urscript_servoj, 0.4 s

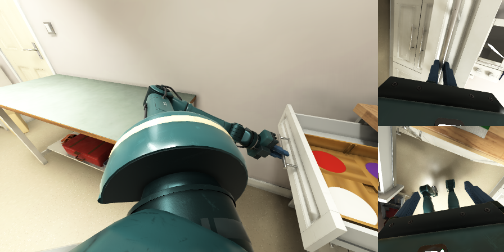R joints 109 33 -89 106 -71 97 -106, 405 -98 189, 0 0 -100, 0 -100 0, 110. L joints -67 80 40 114 -158 -1 -41, 465 396 36, 87 -32 -37, 33 -18 93, 12. Torso joints 249. Base. Head 80 35. Camera 45 87 435, 14 81 -57, 98 -17 0
servoj([1.9078, 0.5691, -1.5466, 1.8432, -1.2395, 1.6890, -1.8437]) # right
rq_move(0) # right
servoj([-1.1674, 1.3975, 0.6999, 1.9965, -2.7521, -0.0227, -0.7229]) # left
rq_move(227) # left
set_torso([0.249])
set_base([0.000, 0.000, 0.0000])
set_head([1.3969, 0.6108])

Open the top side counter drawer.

servoj([1.9088, 0.5688, -1.5462, 1.8452, -1.2392, 1.6891, -1.8414]) # right
servoj([-1.1659, 1.3956, 0.6994, 1.9957, -2.7514, -0.0215, -0.7217]) # left
rq_move(254) # left
set_base([-0.019, 0.012, -0.0001])
set_head([1.3945, 0.6110])
